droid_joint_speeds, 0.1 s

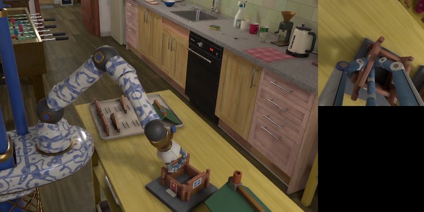R joints 24 40 -38 99 67 62 -23, 479 -326 100, 49 21 -85, 30 -95 -6, 15, tips 0 -18 146, 13 7 145, -13 8 145. Torso joints 533. Base. Camera -30 -1207 900, 38 79 -47, 91 -41 4

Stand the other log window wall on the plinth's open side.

[0.03, 0.06, 0.05, 0.01, 0.06, -0.05, -0.07, 1.00, 0.000, 0.000, 0.000, 0.000, 0.000, 0.000, 0.000, 0.000, 0.000, 0.000, 0.000, 0.000, 0.00]
